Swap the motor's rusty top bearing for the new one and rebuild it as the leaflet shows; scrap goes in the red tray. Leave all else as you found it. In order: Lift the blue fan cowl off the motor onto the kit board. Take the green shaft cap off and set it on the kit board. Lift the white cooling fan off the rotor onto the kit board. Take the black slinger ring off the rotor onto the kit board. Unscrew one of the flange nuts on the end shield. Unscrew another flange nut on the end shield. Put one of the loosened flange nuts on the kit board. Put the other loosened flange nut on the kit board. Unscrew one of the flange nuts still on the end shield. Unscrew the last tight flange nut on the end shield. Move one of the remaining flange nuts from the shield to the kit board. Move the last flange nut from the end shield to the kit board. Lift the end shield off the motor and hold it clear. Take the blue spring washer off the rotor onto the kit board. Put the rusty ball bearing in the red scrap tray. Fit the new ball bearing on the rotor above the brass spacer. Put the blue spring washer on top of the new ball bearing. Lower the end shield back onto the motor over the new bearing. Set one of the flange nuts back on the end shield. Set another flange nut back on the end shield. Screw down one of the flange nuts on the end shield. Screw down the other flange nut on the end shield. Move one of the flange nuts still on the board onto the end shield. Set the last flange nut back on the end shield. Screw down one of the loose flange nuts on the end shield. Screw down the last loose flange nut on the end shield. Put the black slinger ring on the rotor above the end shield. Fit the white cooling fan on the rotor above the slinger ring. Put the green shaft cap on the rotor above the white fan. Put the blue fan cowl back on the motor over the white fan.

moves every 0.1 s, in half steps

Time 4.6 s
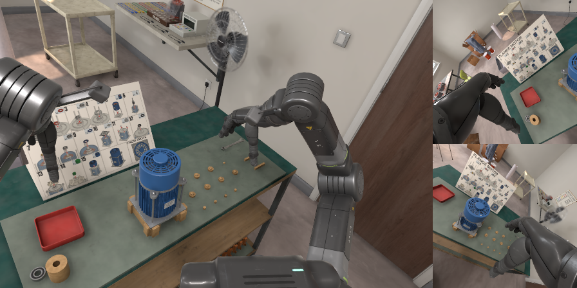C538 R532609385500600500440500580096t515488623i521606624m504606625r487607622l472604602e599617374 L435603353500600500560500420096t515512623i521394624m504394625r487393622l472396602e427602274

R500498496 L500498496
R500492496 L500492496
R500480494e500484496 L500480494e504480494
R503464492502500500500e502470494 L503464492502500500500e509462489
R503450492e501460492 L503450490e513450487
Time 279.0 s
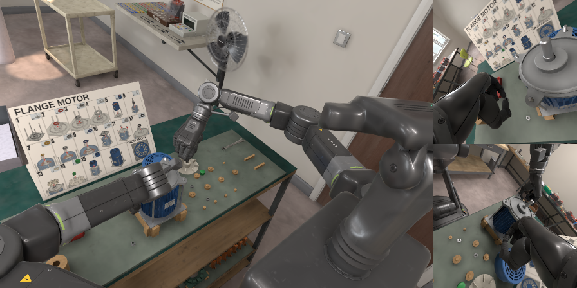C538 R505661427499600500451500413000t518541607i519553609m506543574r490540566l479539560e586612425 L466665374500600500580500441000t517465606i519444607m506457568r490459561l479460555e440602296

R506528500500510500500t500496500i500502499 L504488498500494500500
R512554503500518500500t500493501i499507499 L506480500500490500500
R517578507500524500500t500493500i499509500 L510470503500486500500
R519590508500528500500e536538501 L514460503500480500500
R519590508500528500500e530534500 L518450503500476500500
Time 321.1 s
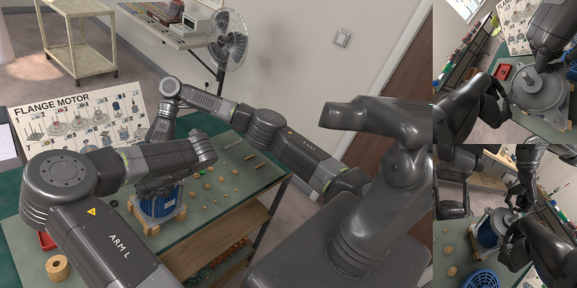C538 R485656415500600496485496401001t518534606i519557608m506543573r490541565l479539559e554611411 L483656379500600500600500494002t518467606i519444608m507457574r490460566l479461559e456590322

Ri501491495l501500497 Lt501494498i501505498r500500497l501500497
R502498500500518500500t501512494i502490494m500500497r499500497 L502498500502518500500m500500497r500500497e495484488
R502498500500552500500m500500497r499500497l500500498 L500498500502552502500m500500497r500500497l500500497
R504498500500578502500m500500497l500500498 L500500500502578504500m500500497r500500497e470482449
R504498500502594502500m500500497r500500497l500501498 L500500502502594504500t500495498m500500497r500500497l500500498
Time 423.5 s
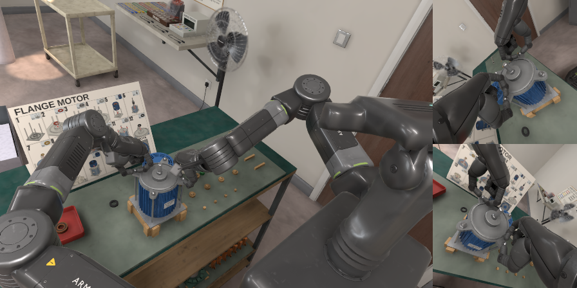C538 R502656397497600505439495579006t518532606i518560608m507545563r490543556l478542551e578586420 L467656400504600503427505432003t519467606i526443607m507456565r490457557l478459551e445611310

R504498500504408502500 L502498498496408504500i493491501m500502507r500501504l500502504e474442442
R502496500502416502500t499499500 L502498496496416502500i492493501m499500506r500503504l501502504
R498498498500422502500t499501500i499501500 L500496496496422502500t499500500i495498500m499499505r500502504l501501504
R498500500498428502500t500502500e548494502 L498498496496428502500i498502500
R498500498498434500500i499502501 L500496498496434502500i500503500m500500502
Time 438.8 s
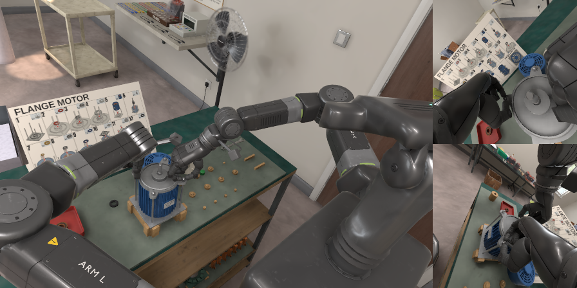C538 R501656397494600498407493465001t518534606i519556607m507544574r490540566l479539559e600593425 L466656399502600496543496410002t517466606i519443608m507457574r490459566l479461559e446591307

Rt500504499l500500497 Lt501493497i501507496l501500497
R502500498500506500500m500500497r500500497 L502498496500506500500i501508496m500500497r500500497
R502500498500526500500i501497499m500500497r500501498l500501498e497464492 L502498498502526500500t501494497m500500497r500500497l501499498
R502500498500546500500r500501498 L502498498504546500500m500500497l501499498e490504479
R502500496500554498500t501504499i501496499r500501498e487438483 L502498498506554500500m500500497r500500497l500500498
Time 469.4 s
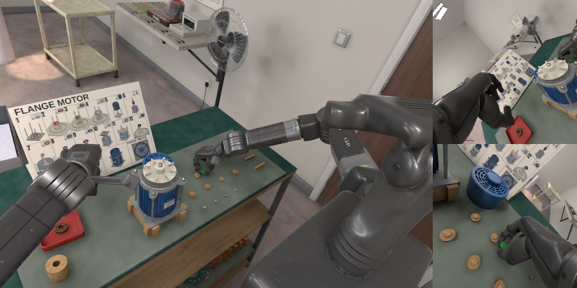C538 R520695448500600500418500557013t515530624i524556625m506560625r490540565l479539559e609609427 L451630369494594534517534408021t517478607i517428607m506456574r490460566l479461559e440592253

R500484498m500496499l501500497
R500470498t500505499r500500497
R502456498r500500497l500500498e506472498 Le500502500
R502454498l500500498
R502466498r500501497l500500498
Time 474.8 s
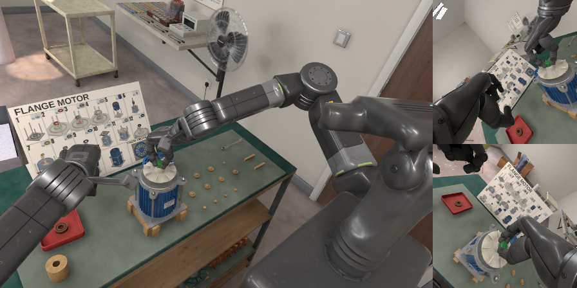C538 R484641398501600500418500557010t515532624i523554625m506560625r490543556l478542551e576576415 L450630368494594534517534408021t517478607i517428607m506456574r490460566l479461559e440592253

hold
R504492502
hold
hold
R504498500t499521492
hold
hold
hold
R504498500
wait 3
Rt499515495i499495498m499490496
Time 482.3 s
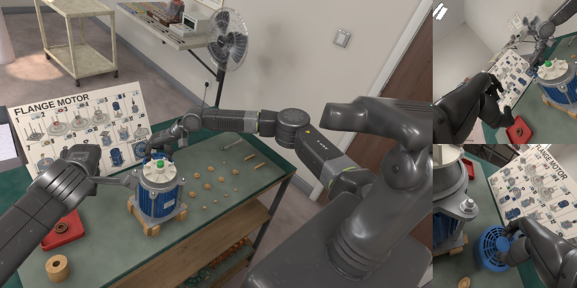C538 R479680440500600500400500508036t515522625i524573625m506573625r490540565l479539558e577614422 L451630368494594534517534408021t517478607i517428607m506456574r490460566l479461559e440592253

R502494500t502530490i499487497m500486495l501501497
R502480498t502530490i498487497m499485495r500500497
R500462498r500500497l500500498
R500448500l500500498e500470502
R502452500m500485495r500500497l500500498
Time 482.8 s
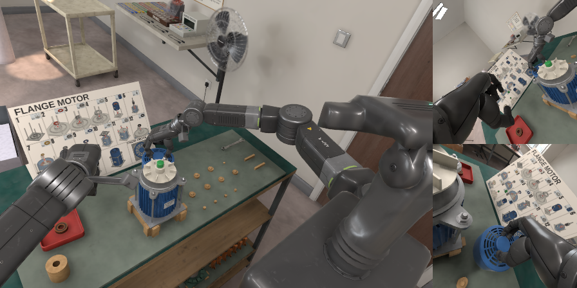C538 R479673440500600501400500508034t515524624i523572625m505573625r490540561l479540555e578611423 L450630368494594534517534408021t517478607i517428607m506456574r490460566l479461559e440592252

R504472498498500500500
R504492498i499486497r500501497l500501498
hold
hold
R502474494500502500500r500501498l500501498
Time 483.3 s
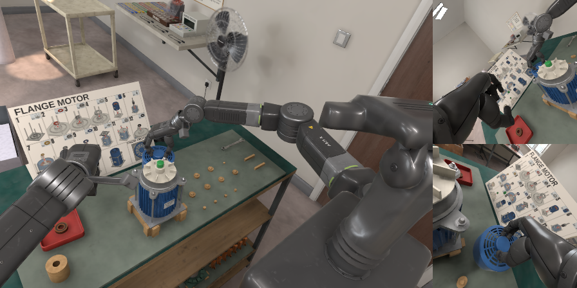C538 R479671440500600499400500509034t515524624i524572625m506573625r490541558l478541553e578610423 L450630368494594534517534408021t517478607i517428607m506456574r490460566l479461559e440592252

R503450490502506500500
R505422486502512500500
R505408484500514500500
R505394482500514502500r500502499e508436497
R506390480500516500500e507434492
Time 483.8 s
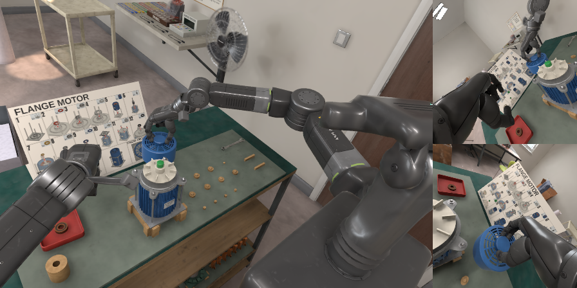C538 R479650437500600500402500519034t515524624i524572625m506573625r490543556l478542551e581598423 L451630368494594534517534408021t517478607i517428607m506456574r490460566l479461559e440592252

R506388478500516500500e505432488
R504390476500514500500e501440486
R506394468500516500500e503436482
R508402454500520500500
R512424429500520500500
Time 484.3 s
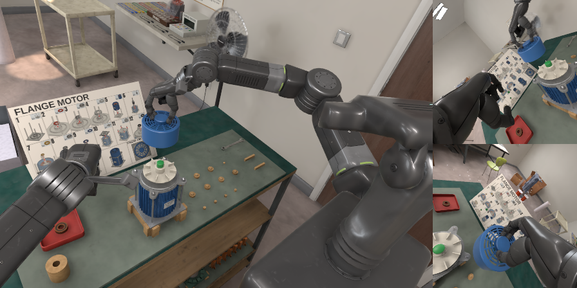C538 R480624428500600500406500535034t515524624i524572625m506573625r490543556l478542551e582581419 L451630368494594534517534408021t517478607i517428607m506456574r490460566l479461559e440592252

R515450409500518500500
R518470397500514500500
R516482395498512500500e498454476
R516502401498514498500
R515524413500516498500
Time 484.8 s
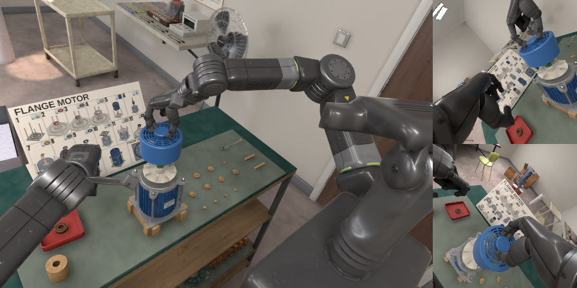C538 R484620402500600500412500547034t515524624i524572625m506573625r490543556l478542551e583569414 L451630368494594534517534408021t517478607i517428607m506456574r490460566l479461559e440592253

R510550447500510500500
R506564480
R504560500
R504544502e492514505
R504522500
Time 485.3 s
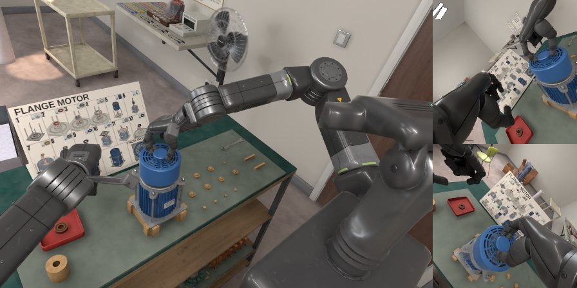C538 R485634398500600500413500549034t515524624i524572625m506573625r490543556l478542551e580572414 L451630369494594534517534408021t517478607i517428607m506456574r490460566l479461559e440592253

R502504496500500500500
hold
hold
hold
R504498500
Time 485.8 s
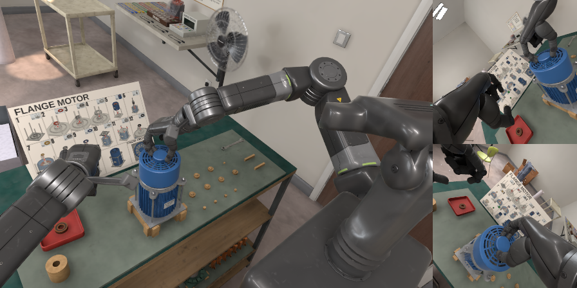C538 R484634398500600500413500549034t515524624i524572625m506573625r490543556l478542551e579572414 L450630368494594534517534408021t517478607i517428607m506456574r490460566l479461559e440592253

R506502498
R506506498
R504508498
R502508498
R502506498
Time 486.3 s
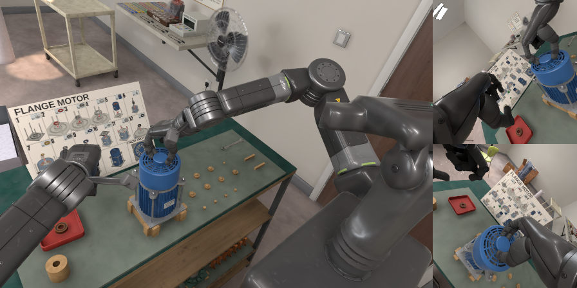C538 R485636397500600500413500549034t515524624i524572625m506573625r490543556l478542551e579573414 L450630368494594534517534408021t517478607i517428607m506456574r490460566l479461559e440592253

R504504500
R504504500
R504508500
hold
R504508500
hold
R504504500
R504500500
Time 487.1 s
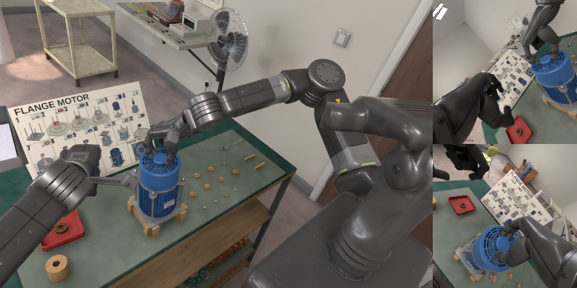C538 R485637397500600500413500549034t515524624i524572625m506573625r490543556l478542551e579573415 L451630368494594534517534408021t517478607i517428607m506456574r490460566l479461559e440592253

R504496500
R504492500
R504490500
R504488500
hold
hold
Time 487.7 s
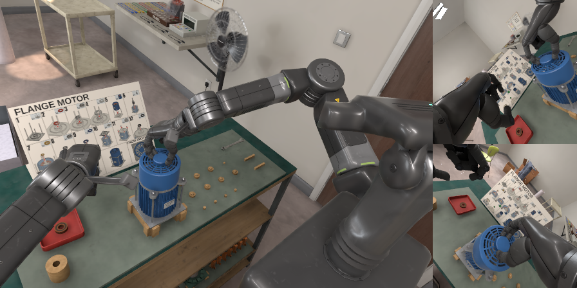C538 R485636397500600500413500549034t515524624i524572625m506573625r490543556l478542551e579573415 L450630368494594534517534408021t517478607i517428607m506456574r490460566l479461559e440592253

R504496498
hold
hold
Rt502528491i498485496
hold
R504496500
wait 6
Rt501523493i499488497m500488496
R504492500t500509498i500496499m500495499
R504488500t500499500i500501500m500501500
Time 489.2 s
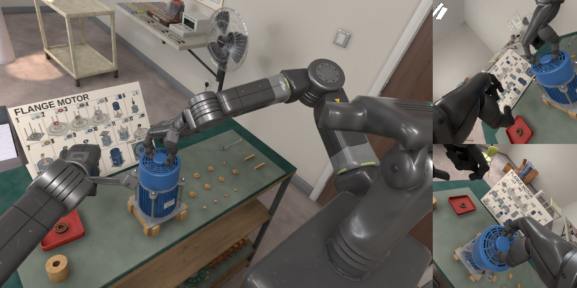C538 R485636397500600500413500549035t515523624i524573625m506573625r490543556l478542551e579573415 L450630368494594534517534408021t517478607i517428607m506456574r490460566l479461559e440592253

Rt500499500m500501500
R504490500t500498500i499502500m500502500
Rt500498500i500503500m500502500
Rt500494500i500505500m500505500r500499501l500500501
Rt500491500i500507500m500506500r500498504l500498504
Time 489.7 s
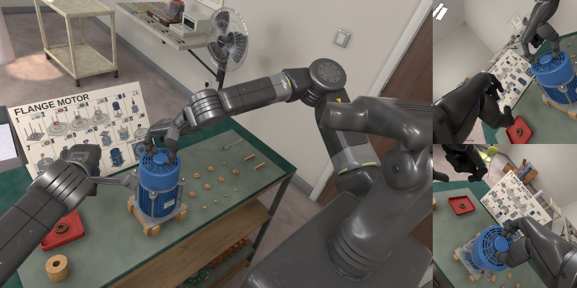C538 R485635398500600500413500549042t515520624i523576625m506577626r490543556l478542551e579573415 L451630368494594534517534408021t517478607i517428607m506456574r490460566l479461559e440592253

Rt500493500i500504500m500504500l500499503
Rr500498506l501498505
Rr500500504l500500503
R504496498r500500504l500500503
R504494500r500500502l500500502
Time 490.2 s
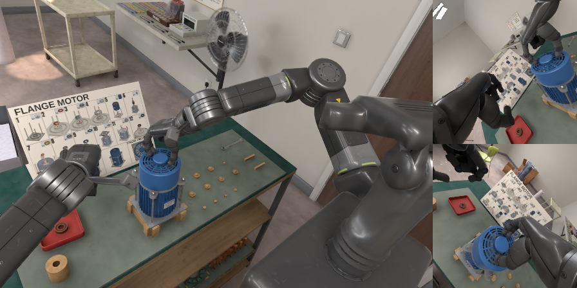C538 R485635397500600500413500549052t515513624i523580625m506581626r490541563l478540557e579573415 L450630368494594534517534408021t517478607i517428607m506456574r490460566l479461559e440592253

R514482505r500500502
R527468512r500500502l501500501
R554458524r500500502l501500501
R579456536
R599456546r500499501e605494512
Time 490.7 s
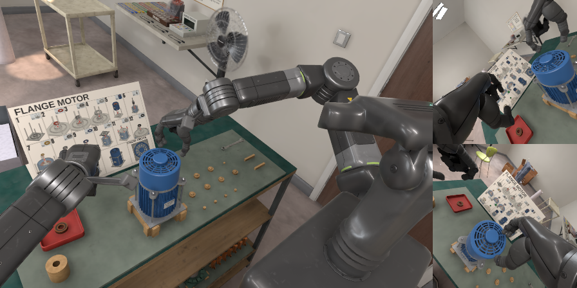C538 R494628402500600500413500549053t515513624i523580625m506581626r490541566l479540559e591571417 L450630368494594534517534408021t517478607i517428607m506456574r490460566l479461559e440592253

R603458548l500499501
R595462544
R583466539
R568472531
R550480522
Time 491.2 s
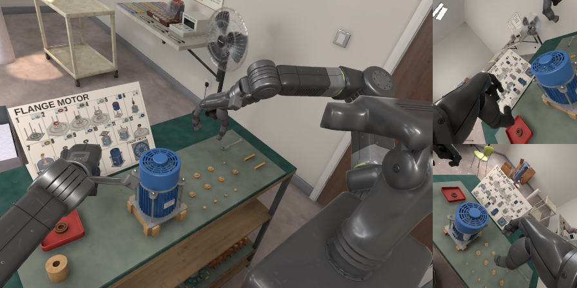C538 R517619413500600500413500549053t515513624i523580625m506581626r490540566l479539560e616574418 L451630368494594534517534408021t517478607i517428607m506456574r490460566l479461559e440592253

R527488512
hold
hold
R500498498
hold
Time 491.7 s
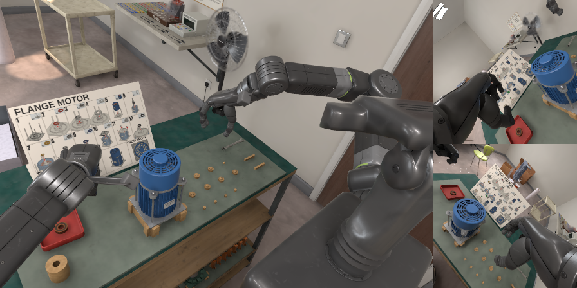C538 R520618415500600500413500549053t515513624i523580625m506581626r490540566l479539560e619575418 L451630368494594534517534408021t517478607i517428607m506456574r490460566l479461559e440592253

hold
hold
hold
hold
hold
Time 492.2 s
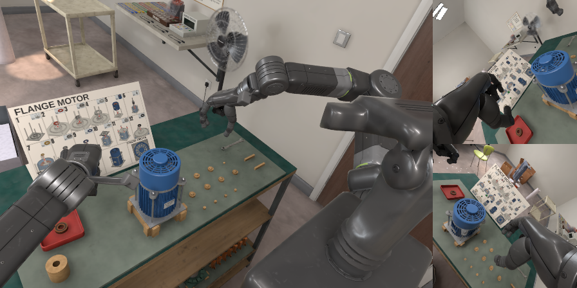C538 R520618415500600500413500549053t515513624i523580625m506581626r490540566l479539560e619575418 L451630368494594534517534408021t517478607i517428607m506456574r490460566l479461559e440592253

hold
hold
hold
hold
hold
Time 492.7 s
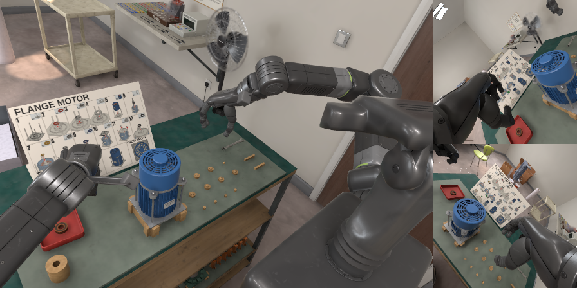C538 R520618415500600500413500549053t515513624i523580625m506581626r490540566l479539560e619575418 L451630368494594534517534408021t517478607i517428607m506456574r490460566l479461559e440592253

done
